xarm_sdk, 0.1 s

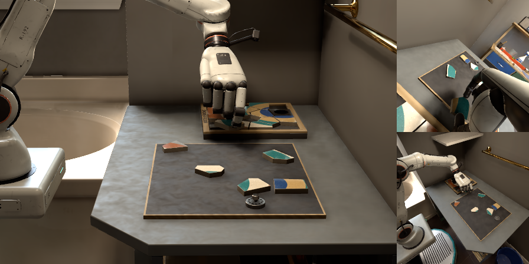R 629 62 60, 0 -1 -100, 16 -99 1, 28, tips 24 33 155, 24 99 157, 9 64 90, -14 61 80, -31 59 72. Base. Camera 520 -1418 535, 2 95 -32, 100 -2 0
arm.set_servo_cartesian([629.2, 62.4, 59.7, 179.3, 0.3, 9.4])
arm.set_gripper_position(173)
arm.move_thumb(24.0, 32.9, 155.2)
arm.move_index(23.7, 99.3, 157.2)
arm.move_middle(9.3, 64.4, 89.5)
arm.move_ring(-14.5, 61.3, 79.6)
arm.move_little(-31.2, 59.2, 72.1)
base.move(0.0, 0.0, 0.0)

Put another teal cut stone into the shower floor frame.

arm.set_servo_cartesian([654.6, 121.3, 59.2, 179.8, -0.2, 15.9])
arm.set_gripper_position(79)
arm.move_thumb(24.9, 47.6, 150.1)
arm.move_index(26.0, 85.2, 151.8)
arm.move_middle(9.3, 63.9, 89.9)
arm.move_ring(-14.7, 61.7, 79.4)
arm.move_little(-30.9, 59.2, 72.8)
base.move(-0.1, 0.3, 0.0)
